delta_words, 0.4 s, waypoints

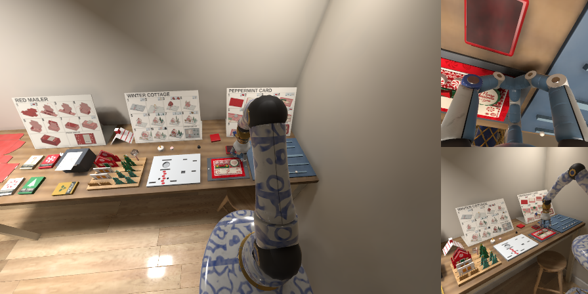R 113 714 537, 0 100 1, 99 1 -15, 0, tips 0 -5 131, 6 3 131, -5 4 131. Base. Head -5 49. Camera 726, 0 76 65, 100 0 0

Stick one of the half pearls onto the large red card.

R right 8 up 20 near 2 ccw 3t500504494i490495490m509494490 B500500500
